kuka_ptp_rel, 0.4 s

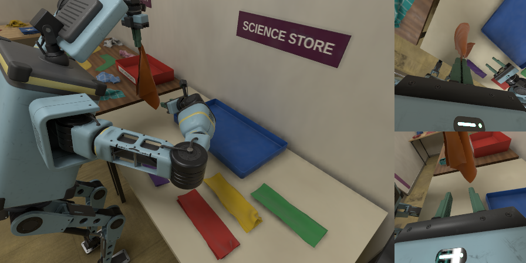R joints 109 64 -83 114 142 -43 -66, 468 -128 204, 2 93 -37, 100 -2 0, 39. L joints 161 19 -97 80 128 -103 82, 471 78 410, 0 0 -100, 33 -95 0, 2. Torso joints 368. Base. Camera -14 -845 714, 54 58 -62, 74 -67 2

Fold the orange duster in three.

R: PTP_REL {A1 -0.03, A2 -0.04, A3 0.01, A4 -0.08, A5 0.01, A6 -0.03, A7 -0.02}
L: GRIP(2.9)
